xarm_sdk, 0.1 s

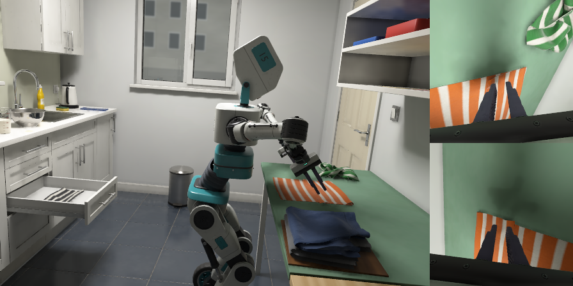R 441 -187 863, 60 5 -80, -80 1 -60, 22. L 433 147 861, 58 -31 -75, 81 28 52, 22. Base. Camera 10 -1692 1353, -4 98 -20, 100 6 7
right.set_servo_cartesian([441.3, -186.7, 863.2, -143.3, 2.8, -88.9])
right.set_gripper_position(146)
left.set_servo_cartesian([432.8, 146.8, 860.6, 145.5, 24.2, 93.2])
left.set_gripper_position(149)
base.move(0.0, 0.0, 0.0)

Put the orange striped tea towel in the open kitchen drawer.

right.set_servo_cartesian([441.4, -184.7, 874.9, -146.4, 2.8, -89.1])
right.set_gripper_position(186)
left.set_servo_cartesian([435.3, 145.1, 874.8, 151.6, 26.2, 102.9])
left.set_gripper_position(182)
base.move(-0.1, 0.0, 0.0)
